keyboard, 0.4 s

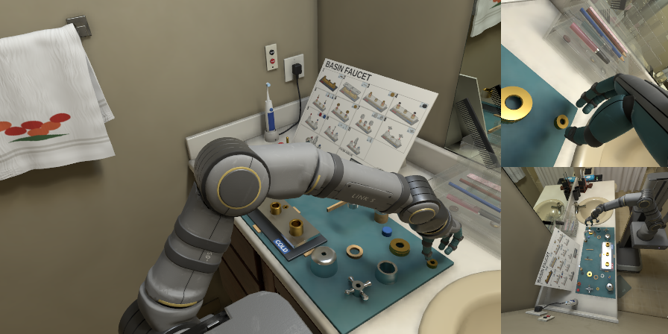R 314 576 516, 0 100 0, 91 0 40, 30, tips 13 18 104, 20 60 105, 5 61 105. Base. Camera 630, -6 54 84, 99 11 0

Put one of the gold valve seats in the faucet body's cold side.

> a2 f16 w4
